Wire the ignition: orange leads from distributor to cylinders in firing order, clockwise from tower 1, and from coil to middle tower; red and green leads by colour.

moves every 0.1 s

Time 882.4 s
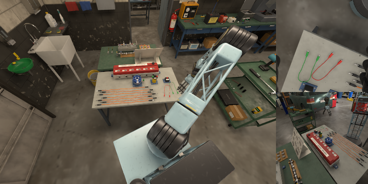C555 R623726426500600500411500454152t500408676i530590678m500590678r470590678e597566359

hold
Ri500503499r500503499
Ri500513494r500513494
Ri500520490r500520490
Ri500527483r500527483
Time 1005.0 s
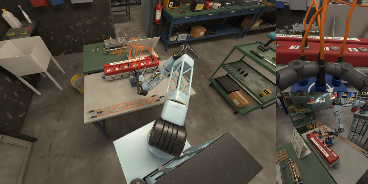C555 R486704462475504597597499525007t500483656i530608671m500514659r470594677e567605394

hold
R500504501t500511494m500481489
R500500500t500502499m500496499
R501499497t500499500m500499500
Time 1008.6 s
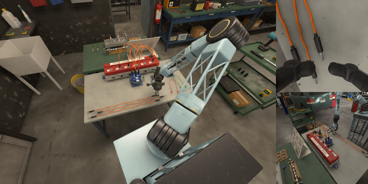C555 R539726411504599510497490599021t500477658i530624657m500521660r470624657e588561363

R499510500
R499502499
R500500499
hold
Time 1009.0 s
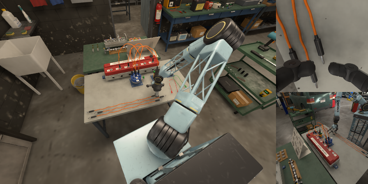C555 R539728410504599510497490599021t500477658i530624657m500521660r470624657e587563365

R498502500t500499500m500501500
R494509499500499499500
R489517499m500501500e495515515
R485522498501498499500e494520518
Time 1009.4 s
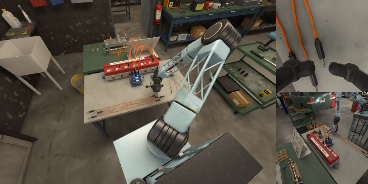C555 R537731410505599510496490599022t500476658i530624657m500522660r470624657e586566368

R485522498501498499500e495521517
R490521498
R496519500
R500517500
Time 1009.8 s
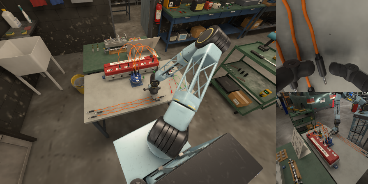C555 R533740410505599511494489599023t500476658i530624657m500522660r470624657e585574374

R501513500
R499509500
R499506500
hold
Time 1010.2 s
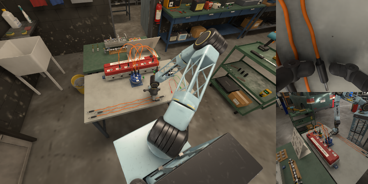C555 R532744410505599511494490599022t500476657i530624657m500522660r470624657e584577376

Rt500499501
hold
hold
Rt500502501m500498500
Rt500505501m500495500
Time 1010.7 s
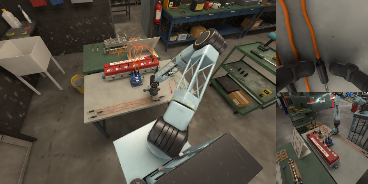C555 R532744410505599510494490599021t500477657i530624657m500521660r470624657e584577376

hold
Rt500499501m500495500
Rm500495500
Rm500495500
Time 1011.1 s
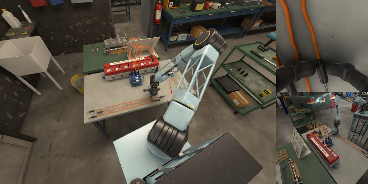C555 R532744410505599510494490599014t500478657i530624657m500515660r470624657e584577376

R501503501m500498500
Rt500508497i500498501m500488493r500497502
Rt500516493i500495504m500478485r500494505
Rt500521489i500493506m500472479r500493506
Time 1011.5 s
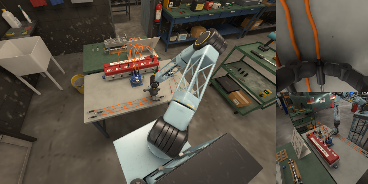C555 R533744410505599510494490599008t500480656i530621660m500511658r470620660e584577376

R500500501t500519490i500492506r500492506
R500488501t500519491i500492506m500472481r500492506
R499474501501501500500i500492506m500472480r500492506
R497455503501508500500i500492505m500471479r500492505e495463481
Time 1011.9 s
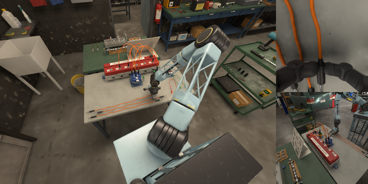C555 R532737410506599511495489599007t500482656i530611668m500512660r470611668e584573374

R493442507501516500500i500492505r500492505e494456476
R489435514500523500500i500492505r500492505e489454475
R484433521500525501500t500518489i500492504r500492505e486458476
R479434529500525503500e489466479
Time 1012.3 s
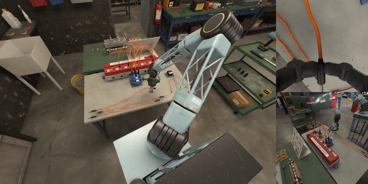C555 R528712416508599510526488596007t500482656i530601674m500512660r470601674e580555364

R477437535501524506500e495475481
R477442541504521512500i500495502r500499500e507483479
R477446545508518518500e518490477
R477449547511516522500e524495478
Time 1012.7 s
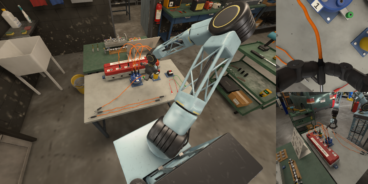C555 R518689432494599516553489584007t500482656i530595676m500512660r470599675e581547356

R477453551514514524500r500498501e525500481
R475458554516512525500e523505486
R474462556519509526500e521510492
R474467558521506526500e522518500
